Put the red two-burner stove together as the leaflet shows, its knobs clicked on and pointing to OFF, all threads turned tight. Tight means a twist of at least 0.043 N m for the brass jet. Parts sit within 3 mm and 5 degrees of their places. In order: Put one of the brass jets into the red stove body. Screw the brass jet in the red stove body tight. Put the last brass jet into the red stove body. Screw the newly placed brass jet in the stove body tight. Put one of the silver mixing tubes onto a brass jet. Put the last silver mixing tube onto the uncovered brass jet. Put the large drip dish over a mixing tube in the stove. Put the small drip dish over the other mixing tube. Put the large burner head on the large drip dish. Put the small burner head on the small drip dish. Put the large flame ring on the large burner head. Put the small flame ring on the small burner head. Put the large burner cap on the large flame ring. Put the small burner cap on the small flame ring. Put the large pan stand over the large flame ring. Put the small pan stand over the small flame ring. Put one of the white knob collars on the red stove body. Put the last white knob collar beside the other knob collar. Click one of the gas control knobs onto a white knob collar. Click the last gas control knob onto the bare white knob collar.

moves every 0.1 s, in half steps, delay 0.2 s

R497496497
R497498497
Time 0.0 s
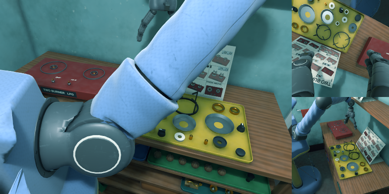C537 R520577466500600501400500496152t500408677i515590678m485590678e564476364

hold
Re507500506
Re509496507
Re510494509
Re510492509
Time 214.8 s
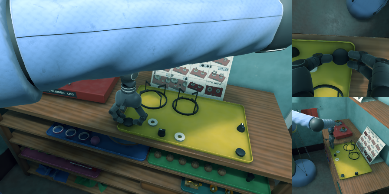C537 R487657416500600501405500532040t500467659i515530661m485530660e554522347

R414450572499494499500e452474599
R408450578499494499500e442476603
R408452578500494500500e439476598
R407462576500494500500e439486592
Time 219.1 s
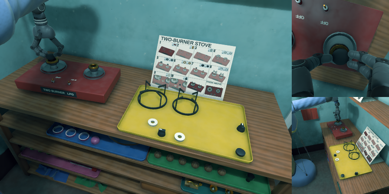C537 R374629514501600500400501507040t500467659i515530661m485530660e442507436

R500514497
R497508497501500501500
hold
R500500497500500500500
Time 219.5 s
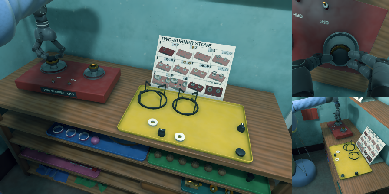C537 R375632514500600500400500507040t500467659i515530661m485530660e443510436

hold
hold
Rt500506498i500495498m500496499
Rt500501500i500499500m500499500
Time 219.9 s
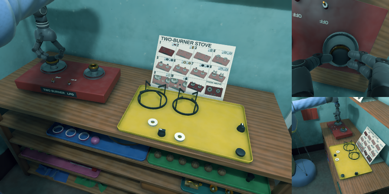C537 R375632514500600501400500507040t500467659i515530661m485530660e443510436

R499498499t500499500i500501500m500501500
Rt500497500i500503500m500503500
R500490497t500496500i500504500m500504500
R501482496t500497500i500504500
R508474492500502500500t500499500
R523474483
R551478466500504500500t500501500e558482487
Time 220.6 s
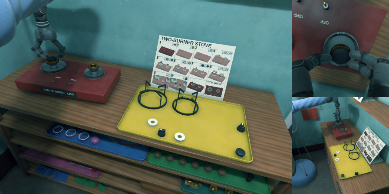C537 R375631514500600501400500507047t500464659i515533661m485534661e444509436

R576484452500508500500e586482479
R596488440499510501500e610488469
R605494435499512501500i500499499e617494462
R609496433499512499500e614494456
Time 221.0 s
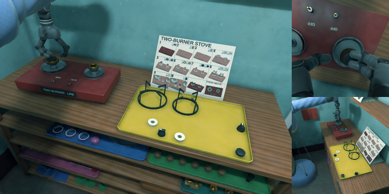C537 R385627507500600501401500510048t500464659i515535661m485534661e457504432

R607498432497510500500e610498452
R606500433497510500500e605500449
R606504433499512499500e600500445
R605506435499512499500e595502442
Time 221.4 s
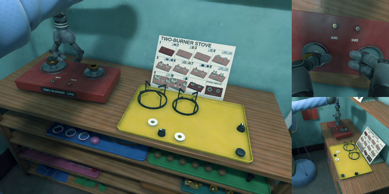C537 R409626493500600501402499518047t500464659i515534660m485534661e483502422

R605506435497510500500e595506436
R605508435497510500500e593508432
R605510435497512500500e588508429
R605512435499512499500e581508428
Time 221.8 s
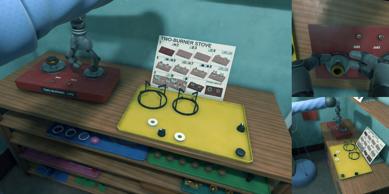C537 R432627479500600501404500526047t500464659i515534660m485534661e505501409

R603512436499510499500e581510422
R602510435499510499500e578512419
R602512435499512499500e572508416
R603514436499512499500e566506414
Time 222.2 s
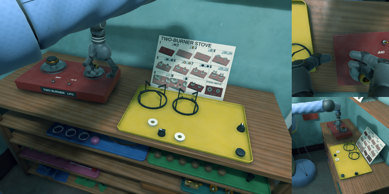C537 R456630465500600501406500534047t500464659i515534660m485534661e525502392

R602512438500510500500e562514412
R603510436500510500500e559514409
R605512435499512499500e556512407
R603512436499510499500e549514408
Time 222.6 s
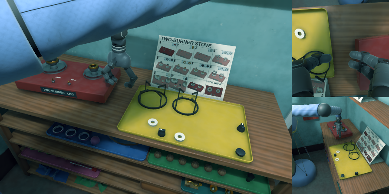C537 R479634452500600501409500542047t500464659i515534660m485534661e540504372

R603512436499510499500e545516407
R603510436500512500500e540516407
R602510438500512500500e537512404
R603510436499510499500e532512405
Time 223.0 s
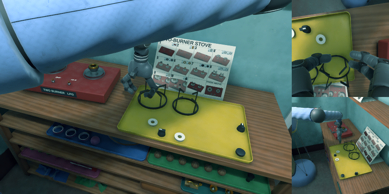C537 R503637437500600500413500549047t500464659i515534660m485534661e551506351

R603510436500510497500e527514408
R605510435500512497500e524518408
R603510436499512499500e520514412
R605510438499510499500e515512417
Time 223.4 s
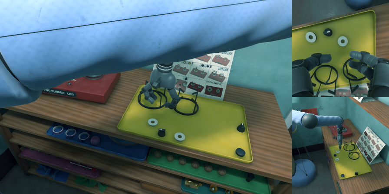C537 R526640423500600501417500556047t500464659i515534660m485534661e558509330

R602508438501510499500e510518425
R602508438500512497500e508518429
R603510436499512499500e507518431
R603512436499510499500e504516439
